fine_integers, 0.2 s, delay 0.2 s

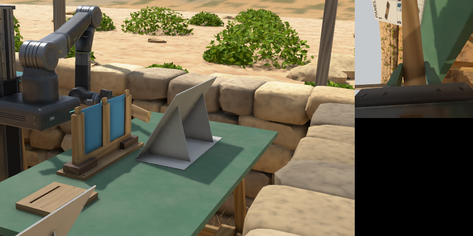R 253 346 74, 95 28 -16, -10 -20 -97, 45. Base. Camera 1304 -1474 615, -38 88 -27, 91 41 4
25302,34561,7400,-15695,9827,-10461,4490,0,0,0

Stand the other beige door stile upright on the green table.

23967,32847,3128,-13326,10133,-10123,3459,-9,0,0
